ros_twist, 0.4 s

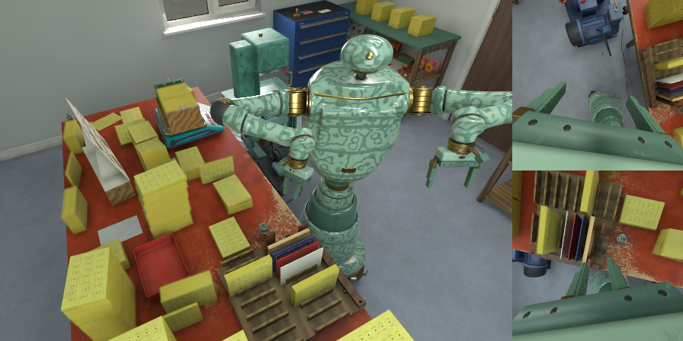R 377 -257 329, 20 -14 -97, -58 -81 0, 33. L 408 246 412, 24 0 -97, 1 -100 0, 110. Base. Camera 1147 -308 1156, -73 -7 -68, -5 100 -4

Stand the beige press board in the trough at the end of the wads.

right_twist: {linear: {x: 0.018, y: 0.003, z: -0.033}, angular: {x: 0.05, y: 0.05, z: -0.13}}
right_gripper: {position: 0.025}
left_twist: {linear: {x: 0.000, y: 0.000, z: 0.000}, angular: {x: 0.00, y: 0.00, z: 0.00}}
left_gripper: {position: 0.110}
cmd_vel: {linear: {x: 0.000, y: 0.000}, angular: {z: 0.000}}
